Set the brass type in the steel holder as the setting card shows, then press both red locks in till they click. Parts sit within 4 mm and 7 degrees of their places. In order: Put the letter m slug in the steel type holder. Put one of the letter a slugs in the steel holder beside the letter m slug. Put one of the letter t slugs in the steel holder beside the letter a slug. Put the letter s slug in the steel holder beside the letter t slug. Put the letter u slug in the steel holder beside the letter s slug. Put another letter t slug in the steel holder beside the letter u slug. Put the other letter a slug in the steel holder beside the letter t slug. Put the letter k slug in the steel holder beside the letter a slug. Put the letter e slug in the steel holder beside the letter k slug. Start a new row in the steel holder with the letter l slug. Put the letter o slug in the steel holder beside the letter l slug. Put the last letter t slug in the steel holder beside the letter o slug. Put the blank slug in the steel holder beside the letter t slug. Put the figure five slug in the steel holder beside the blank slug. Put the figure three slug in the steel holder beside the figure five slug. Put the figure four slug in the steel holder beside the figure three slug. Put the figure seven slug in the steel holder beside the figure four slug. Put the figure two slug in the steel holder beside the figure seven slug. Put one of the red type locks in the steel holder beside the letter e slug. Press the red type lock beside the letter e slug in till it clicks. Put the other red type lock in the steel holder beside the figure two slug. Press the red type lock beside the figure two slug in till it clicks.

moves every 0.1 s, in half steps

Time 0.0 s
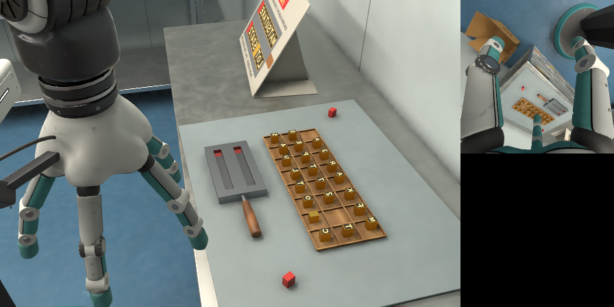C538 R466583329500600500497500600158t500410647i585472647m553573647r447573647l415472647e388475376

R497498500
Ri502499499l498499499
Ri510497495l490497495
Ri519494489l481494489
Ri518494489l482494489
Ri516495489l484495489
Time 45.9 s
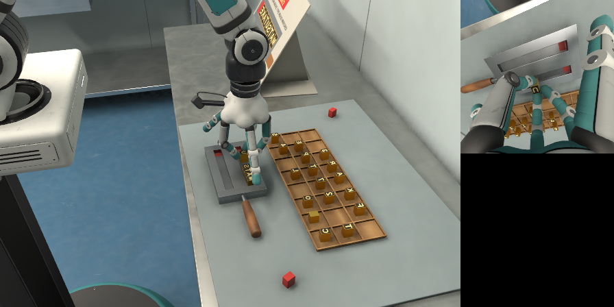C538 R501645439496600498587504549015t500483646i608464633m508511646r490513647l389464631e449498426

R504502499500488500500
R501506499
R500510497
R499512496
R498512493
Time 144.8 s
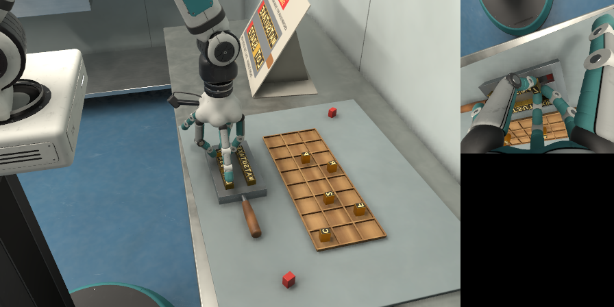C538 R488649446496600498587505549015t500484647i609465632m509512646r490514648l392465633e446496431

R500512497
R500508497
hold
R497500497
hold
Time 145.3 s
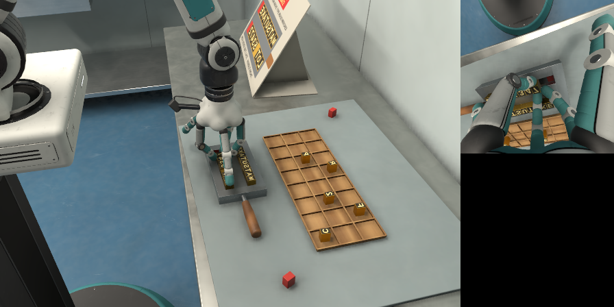C538 R488651446496600498587504549015t500484647i609465632m509512646r491514647l392465633e448497431

hold
Rt500501500r501498499
R500498497t500501500r500500501
Rt500499500r500501500
Rm501501500r499501500
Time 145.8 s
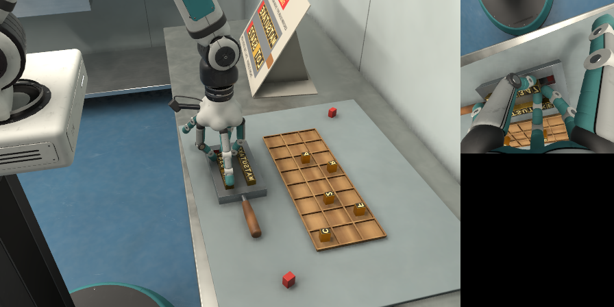C538 R488651446496600498587505549016t500483648i609465632m509512646r491513648l392465633e448497431

Rt500499499m501502500r499502500
R497498497t500499499m501502500r498502500
Rt500497499m502503500r497504500
Rt500497500m501501500
Ri501500499m501501501r498502500l499500499
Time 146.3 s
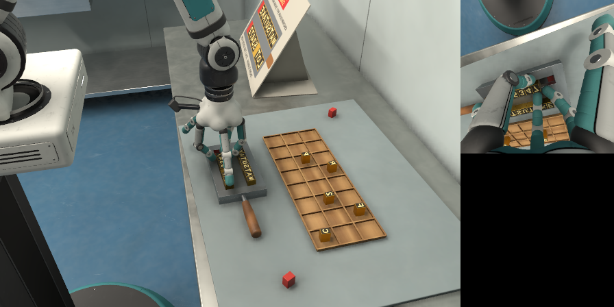C538 R488651446496600498587505549023t500480646i609465632m511514645r488517647l392465633e448497431

Ri502499498m501501501r499500500l497499497
Ri503499497m501502501
Rl497499497
Rr501499499l498499498
R499496499t500501500
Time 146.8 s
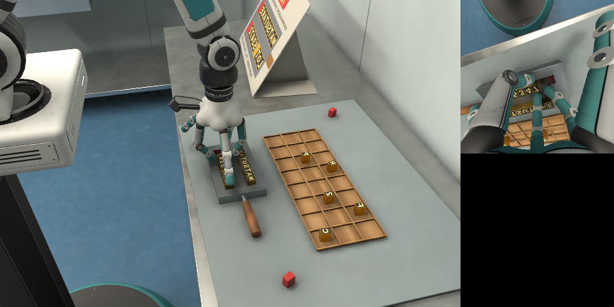C538 R488651446496600498587505549025t500479647i612464630m512516647r488517647l388464630e448497431

R499482499
R500466497
R507466493
R517474486
R542486471
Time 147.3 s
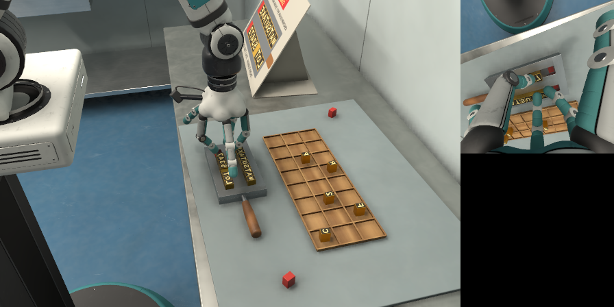C538 R491644444496600498587504549024t500480647i612464629m512516647r488516646l388463630e444494429

R569496458
R588500446500498500500
R598498439499496499500
R601498436
R601498436499498499500
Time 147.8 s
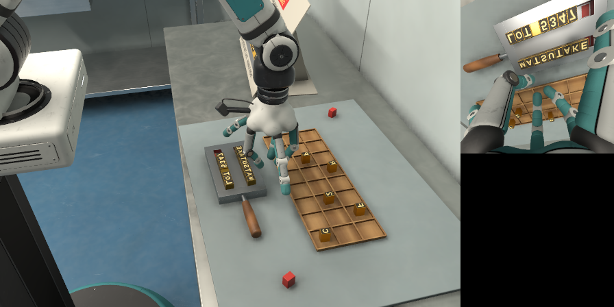C538 R517644428496600498586505550024t500480647i612464629m512516647r488516646l388463630e455501422

R601498436
R600500438500498500500
R594502444
R581504451500498497500
R553512465
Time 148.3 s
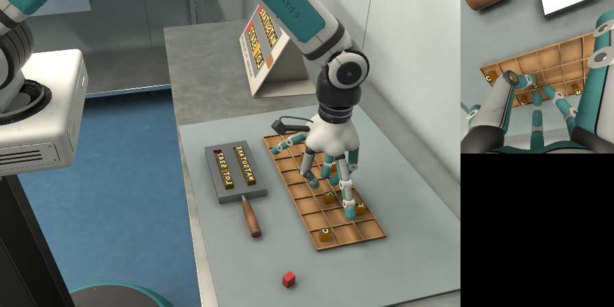C538 R542645413496600498585505552024t500480647i612464629m512516647r488516646l388463630e468514414

R528520480499498499500
R511516491
R503508497
hold
R497500500
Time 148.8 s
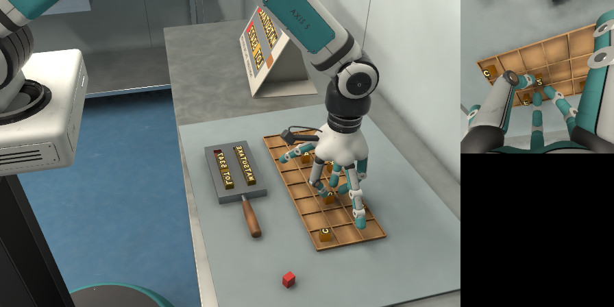C538 R545649411496600498585505553024t500480647i612464629m512516647r488516646l388463630e471518413

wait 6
R497498500
hold
hold
hold
R497504506500502500500
R494512511
R496518507
